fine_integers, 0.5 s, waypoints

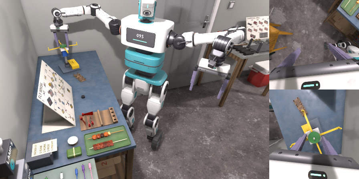R 155 -698 229, 0 0 -100, 52 -86 0, 68. L 351 472 325, 0 0 -100, 0 -100 0, 128. Base. Camera 1170 453 871, -72 -33 -60, -45 89 5
15498,-69787,22932,30250,8435,-17,6839,35110,47215,32502,31413,24,13,12800,0,0,0

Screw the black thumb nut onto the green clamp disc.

16381,-68485,26892,30138,8837,-18,6839,35112,47214,32507,31415,25,11,12800,0,0,0
